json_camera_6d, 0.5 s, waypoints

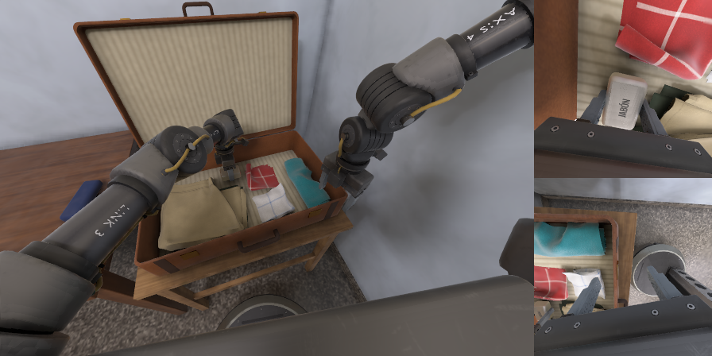R 192 50 510, -1 66 75, 56 62 -55, 81. L -161 -22 780, -1 66 75, 32 71 -63, 55. Base. Head -9 49. Camera 610, 0 -66 -75
{"right": {"position": [0.192, 0.050, 0.510], "rotation": [0.831, -0.413, 0.373, 0.557, 0.624, -0.548], "gripper": 0.081}, "left": {"position": [-0.161, -0.022, 0.780], "rotation": [0.947, -0.236, 0.216, 0.320, 0.710, -0.627], "gripper": 0.055}, "base": [0.000, 0.000, 0.000], "head": [-0.150, 0.851]}

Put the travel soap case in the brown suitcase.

{"right": {"position": [0.192, 0.053, 0.516], "rotation": [0.837, -0.406, 0.367, 0.547, 0.627, -0.555], "gripper": 0.081}, "left": {"position": [-0.160, -0.012, 0.792], "rotation": [0.948, -0.241, 0.209, 0.319, 0.712, -0.625], "gripper": 0.044}, "base": [0.000, 0.000, 0.000], "head": [-0.150, 0.851]}
